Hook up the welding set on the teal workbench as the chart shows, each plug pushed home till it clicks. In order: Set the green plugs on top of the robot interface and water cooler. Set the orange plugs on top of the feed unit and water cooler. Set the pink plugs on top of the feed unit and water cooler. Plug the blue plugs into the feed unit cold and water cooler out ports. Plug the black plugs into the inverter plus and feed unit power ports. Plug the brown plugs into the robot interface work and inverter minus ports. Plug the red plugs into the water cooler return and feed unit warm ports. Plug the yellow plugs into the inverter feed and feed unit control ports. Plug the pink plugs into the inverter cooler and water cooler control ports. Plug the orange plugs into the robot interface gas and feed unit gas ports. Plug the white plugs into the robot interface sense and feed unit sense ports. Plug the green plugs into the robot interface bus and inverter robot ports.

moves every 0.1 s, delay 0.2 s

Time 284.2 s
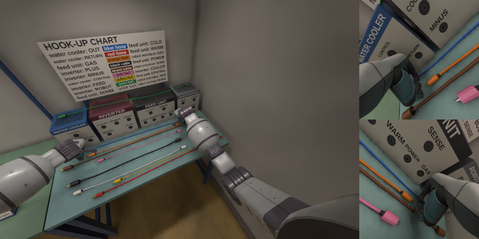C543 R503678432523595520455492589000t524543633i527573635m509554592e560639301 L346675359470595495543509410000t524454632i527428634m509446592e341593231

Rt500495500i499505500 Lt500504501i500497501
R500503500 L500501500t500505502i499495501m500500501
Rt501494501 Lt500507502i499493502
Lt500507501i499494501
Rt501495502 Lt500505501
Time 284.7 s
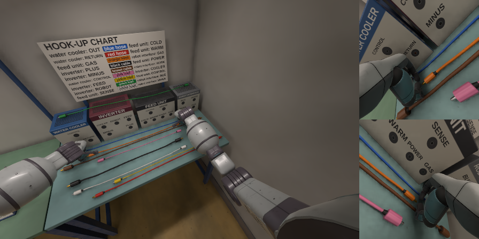C543 R503681433522595520455492589003t523542632i526577635m509554592e559639301 L346679359470595495543509410000t525455632i527428634m509446592e342594232

Lt500504500
hold
R500502499 L501500500t500502500
R494502494t502496503 L505499496
R488503488e498505494 L510499492t500500501
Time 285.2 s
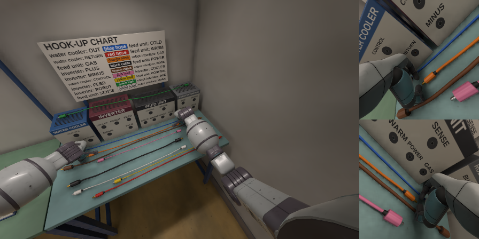C543 R503681433522595520455492589006t523539632i526578635m509554592e559639301 L346680359470595495543509410007t524462633i526422635m509446593e342594232

R484502487e503502497 L514500497
R483503489e506499502 L516501504t500498500
R483503491t503499501e501499501 L517500509
R484503492t504500501e495502498 L515501509
R485503493 L514500508
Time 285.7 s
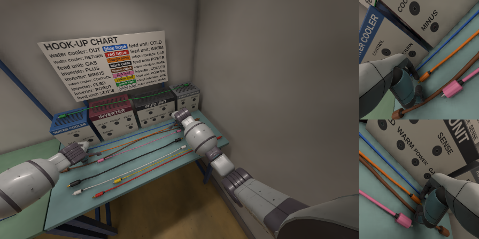C543 R497681428523595520455492589008t523537634i526578636m509554592e560639301 L352679358470595496543509410008t524462634i526422635m509446593e342596232

R489504494t502502500i500498500 L514501506e504504510
R493503496t502506499i501495500 L511499506
Rt501505499 L508500505
R499504500i501495500 L505501503
Rt501503500i500495500
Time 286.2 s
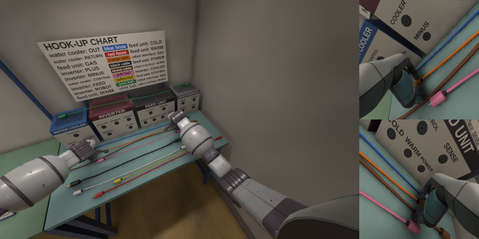C543 R491681425523595520455492589005t523539634i526575636m509554592e557640300 L359679362470595495543509410007t524461633i526422635m509446593e345598236

Rt502499500i500499500
Rt503508496i502492495m500500498 Lt500499500i500501500
Rt503516492i503484491m500500496 Lt500496500i500505500
Rt505522489i504480487
Rm500500496 Lt500496500i500505500
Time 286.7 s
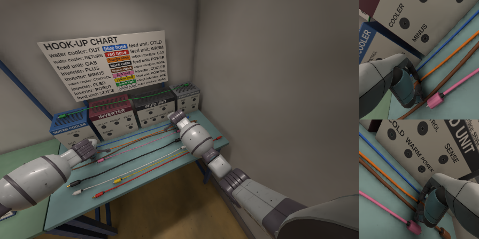C543 R491681425522595520455492589001t522541633i527571636m509554592e557640300 L360679362470595495543509410007t524461633i526422635m509446593e346599237

Ri504480487m500500496 Lt500501500i500501500
Rm500500496 Lt501494496i501507496m500500498
Rm500500496 Lt502486492i503514492m500501496
Lt503480489i504518489
Rm500500496 Lt503481490m500500496
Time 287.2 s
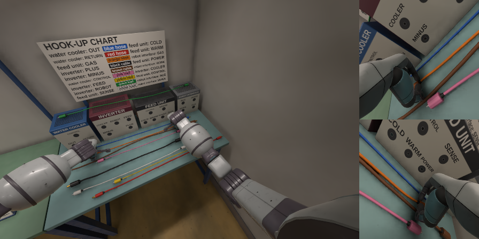C543 R491681425522595520455492589000t522542633i528571636m509554585e557640300 L360679362470595495543509410001t524458633i527428635m509446592e345599237

Lt503481491i504518490m500500496
L500501501t503485494i503514493m500500496
R500504500i503479487m500501498 Lt502489496i502511495m500500496
L500501500t502491496i502509495m500500496
L500502500m500500496
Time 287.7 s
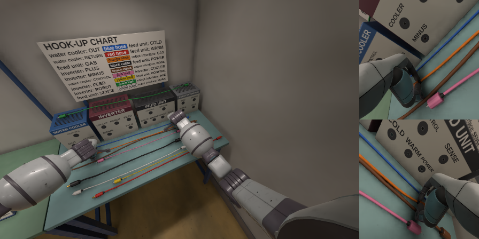C543 R491681425522595520455492589000t522542633i528571636m509554580e557640300 L360679362470595495543509410000t524457633i527428635m509446585e346599237

Lm500500497
Li502510495m500499498
Lt502488494i502512493m500498498
Lt502486493i502514492
Lt503484492i503516491
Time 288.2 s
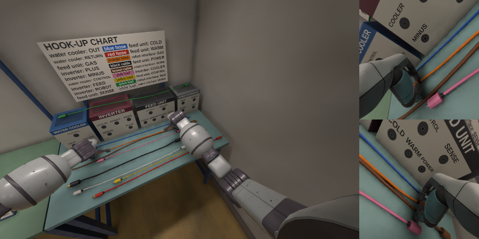C543 R491681425522595520455492589000t522542633i528571636m509555579e557640300 L360679362470595495543509410000t524457633i527428635m509446580e346599237

R501503500 L500500500t503481490i504519489
R501497500 L500496500t503481490i502519488
R500489500 L500490501i500519488
R500477501t505522489m500501500 L500480502t505481490
R500466500 L501473501t505485492i503516489m500500499
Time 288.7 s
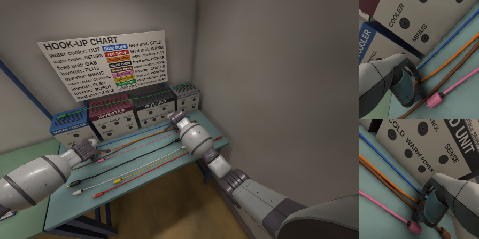C543 R491681425522595520455492589000t522542633i528571636m509555579e557640300 L361679362470595495543509410000t523456632i530428636m509444579e345599237

R500457499 L500463500t505489494i503513492m500499498
R499452500 L499454500t504492496i502509494e490480500
R498449501 L498449500t503491496i501510494e489477501
R497449501 L499449500t503489495i501512493m500501501e491479501
R496450502 L499449500t503486493i502513492e492481502
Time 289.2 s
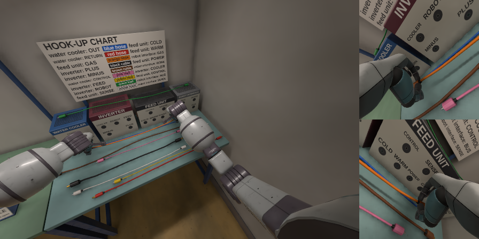C543 R490661425522595521455491589001t522543633i528571637m509556579e558637304 L360662362470595496543510410001t524457633i528428635m509443577e342592236

R495448503 L498447501499499500500t503484492i503515491e493482503
R495450504499501499500e493480524 L496448503t503482491i504517490m500500501e494483505
R494448507e503471532 L495448506t503480489i504519488e495484508
R491450512e500467533 L491450512e497486512
R488455517e489469529 L488455519t503483492i503516491e500489517
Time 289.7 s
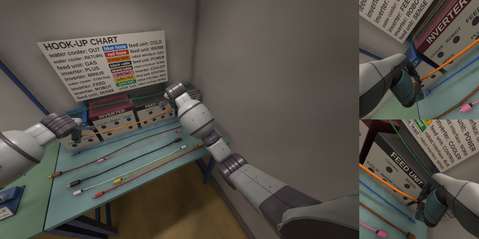C543 R488636426522595521455491589000t522543633i528571637m509556579e555629314 L360636363470595495544509410001t524457633i527428635m509444578e337582237

R482467527e486466530 L483467529t502487494i502513493m500500499e504494523
R477481537e489461532 L479482537t502491496i502509495e508500528
R476494544e490458531 L477495543t502490496e511504531
R477501545e484463524 L477502544t502488494i502512493e513505531
R482513537e481478513 L480512538t502486493i502513492m500500501e513507526
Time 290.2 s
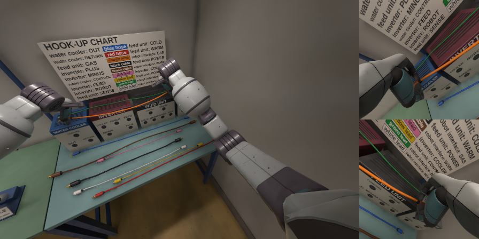C543 R480613439524595520456492589000t522543633i528571637m509556579e551610332 L352613375470595494544509411001t524457633i527428635m509444578e338577247

R487524526 L485521528t502484492i503515491e511508518
R494531513 L491525514t503482491i504517490
R500529504 L496523505t503480489i504519488
R502526499 L500520500
R502519499 L501515499t503482490i504518489
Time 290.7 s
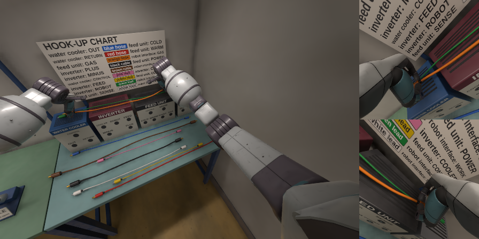C543 R472620455524595519456494590000t521543633i528571637m509556579e542599338 L343619392471595493544507411000t524457633i527428635m509444578e345580259

R501509501501500501500 L500507500t503486493i503514492m500500499
Lt502488495i502512494m500499498
Lt501490496i501510495
Lm500500501
hold
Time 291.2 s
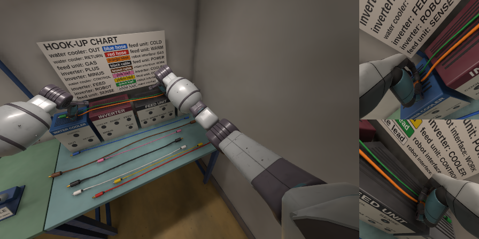C543 R472629456523595520456491589000t521543633i528571637m509556579e543603336 L342626393470595495544509411000t524457633i529428636m509444577e345583259

Rt504517492i503483490
Rt502506498i501494497 Lt501494497i501506497m500501503
R500502500t501500500i501500500 L500500500t500501499i499498499m500502509
Rt501499500i501501500 Lt500506500i498493499m500501508
Rt500499500 Lt500507501i498492500m500501510
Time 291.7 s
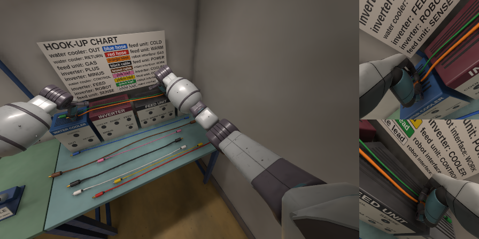C543 R472629456522595520456491589001t521542633i527571637m509556579e543603336 L342626393470595495544509411000t524457633i528428636m509444579e345583259

R500502500t500498500i500501500 Li499493500m500500507
Rt500497500i499503500 Lt500502500i499498500
Rt501493500i498509499m500499504
Rt502492500i498511498m500498509 Li500501500
Rt502497500m500498509
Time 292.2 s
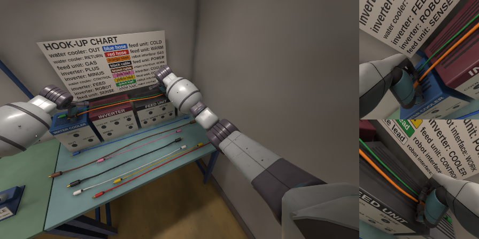C543 R473629456522595520456491589004t521540633i528573637m509556579e543603336 L342626392470595495544509411011t524464634i526419635m509446592e345583259

Rt502501500i500501500m500500507
Rt501503500i500498500m500500505 L500500500
R500499500i500497500m500500504
L500499500
R500499500
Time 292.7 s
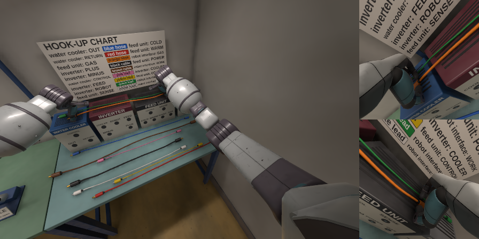C543 R473629456523595520456491589012t524535633i526582635m509554590e543603336 L342626393470595495544509411011t524464633i526420635m509446593e345583259

R500499500 L500498500
R500496500 L500497500
R500490499 L500493500
R500483499 L501488499
R503477495 L503483495
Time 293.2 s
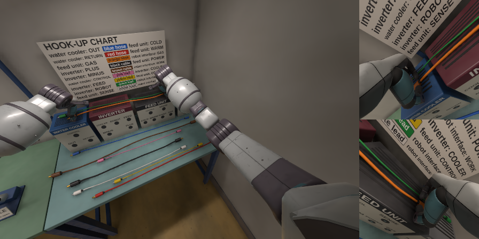C543 R473628456523595520456492589010t524536633i526580635m509554592e543602336 L342625392470595495544509411011t524464633i526420635m509446593e345583259

R507474488 L506481488
R514482473 L513486473
R521493460i500501500 L520494458t500499500e485493469
R525500453 L525499450i500502499e484492465
R525501455t500499500 L524500451i500501500e486492466
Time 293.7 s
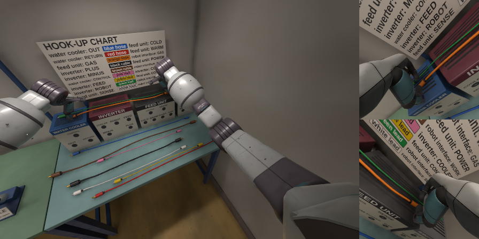C543 R474618452522595521456491589010t524536633i526580635m509554592e548603336 L345617389470595495544509411011t524464633i526420635m509446593e342580254

R521515462499500499500 L521514457499499499500i500501500e491497470
R516533470 L518531464t501496498i501504499m500500497e495502474
R512545478 L514544471t500499500i500500501m499500500e498507479
R510547482499499500500 L512548476i500499501m500500501e500509482
R511547481 L513548474499499500500e500509483
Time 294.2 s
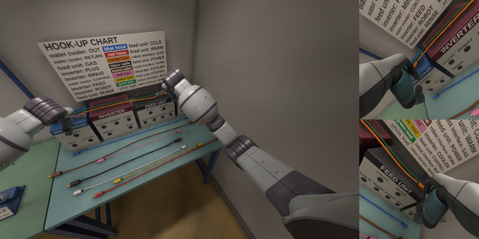C543 R486621430522595522455490589011t524536633i526581635m509554592e564618325 L356620365470595496544510411009t524463633i526421635m509446593e336578237

R512544479e520518476 L514544472
R512546478 L514545471
R512545479 L514544473
R510543482 L510539480
R509537487 L507533487
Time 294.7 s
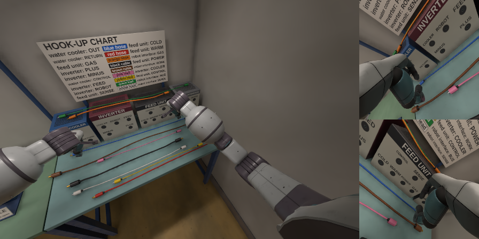C543 R493648417522595521455491589011t524536633i526581635m509554592e575629311 L364648348470595494545509411008t524462633i526421635m509446593e336583227

R506529492 L504525492
R504521494 L503517495
R502511497 L501508498
hold
hold
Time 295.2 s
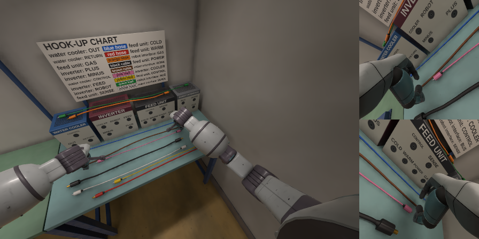C543 R497665410522595521455491589011t524536633i526581635m509554592e580635300 L368663341470595494545509411008t524462633i526421635m509446593e338588223

hold
R497509497 L500509500500499499500
R495518496499500499500 L500519500
R495525496 L500526499500499500500e504509503
R497524498 L499525501
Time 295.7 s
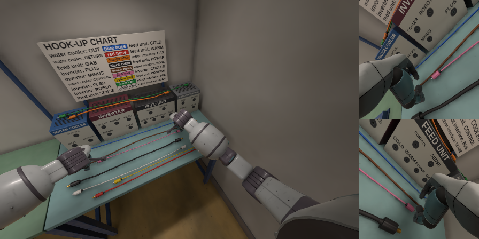C543 R497668409522595521455491589011t524536633i526581635m509554592e580636300 L368666341470595494545509411008t524462633i526421635m509446593e338589223

R499522499 L501521501
R500516500 L501516500
R501510500e501500499 L500510499
R501508500t500502500i500499500e501499499 L500507500
R500504500t500505500i500495500e500500499 L498504505
